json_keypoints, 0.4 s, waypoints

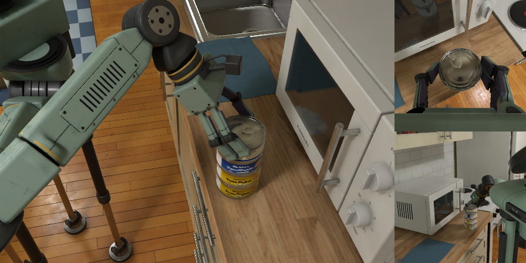R 624 99 149, 59 19 -78, 31 -95 0, 84. Camera 833 -359 664, -38 58 -72, 84 55 0
{"arm": {"points": [553.2, 75.5, 242.4, 608.4, 148.3, 148.8, 640.5, 49.5, 148.6]}}

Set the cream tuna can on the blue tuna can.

{"arm": {"points": [553.0, 74.9, 241.5, 604.4, 157.3, 147.6, 644.2, 39.8, 148.2]}}
